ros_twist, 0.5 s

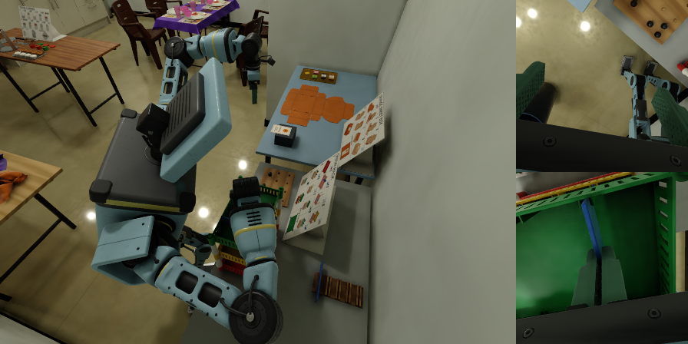R 330 -138 323, 0 0 -100, -45 -89 0, 3. L 412 434 483, 0 0 -100, 0 -100 0, 110. Base. Camera 313 -544 1070, 8 65 -75, 99 -12 0

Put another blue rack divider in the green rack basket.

right_twist: {linear: {x: 0.000, y: 0.000, z: -0.025}, angular: {x: 0.00, y: 0.00, z: 0.00}}
right_gripper: {position: 0.000}
left_twist: {linear: {x: 0.000, y: 0.000, z: 0.000}, angular: {x: 0.00, y: 0.00, z: 0.00}}
left_gripper: {position: 0.110}
cmd_vel: {linear: {x: 0.000, y: 0.000}, angular: {z: 0.000}}
